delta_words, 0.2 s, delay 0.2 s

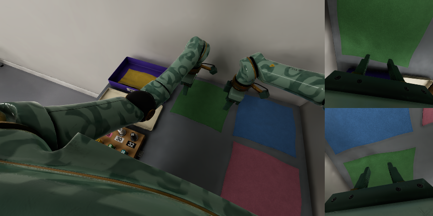R 293 522 343, 0 100 0, -43 0 -90, 50. L 120 523 427, -1 100 -1, -43 -2 -90, 51. Base. Camera 578, 0 86 52, 100 0 0

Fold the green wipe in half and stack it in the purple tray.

R right 1 down 31 away 1 cw 1 L right 2 down 32 away 4 cw 1 B500500500
